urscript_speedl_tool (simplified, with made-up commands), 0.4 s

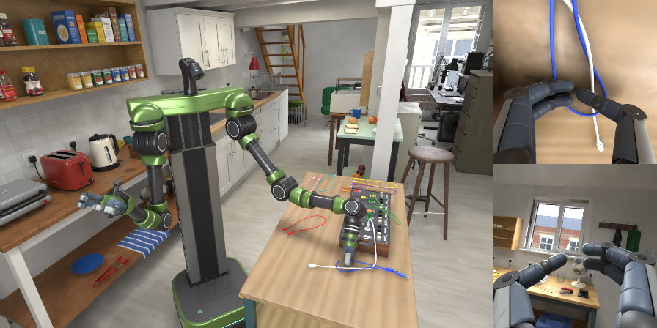R -489 427 753, -18 -51 -84, -92 -22 33, 21, tips 0 -19 129, 12 18 131, -12 18 131. L 374 876 956, -2 100 -4, -42 -4 -91, 4, tips 0 11 129, 12 -10 131, -12 -10 131. Base. Camera 877, -2 39 92, 100 5 0

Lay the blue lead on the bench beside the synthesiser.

right: speedl(in_tool([0.000, 0.000, 0.000, 0.00, 0.00, 0.00]), a=5)
right: rq_move(213)
right: set_thumb([0.000, 0.000, 0.000])
right: set_index([0.000, 0.000, 0.000])
right: set_middle([0.000, 0.000, 0.000])
left: speedl(in_tool([-0.075, 0.003, -0.002, 0.00, 0.00, 0.00]), a=5)
left: rq_move(247)
left: set_thumb([0.000, 0.000, 0.000])
left: set_index([0.000, 0.000, 0.000])
left: set_middle([0.000, 0.000, 0.000])
set_base([0.000, 0.000, 0.000])
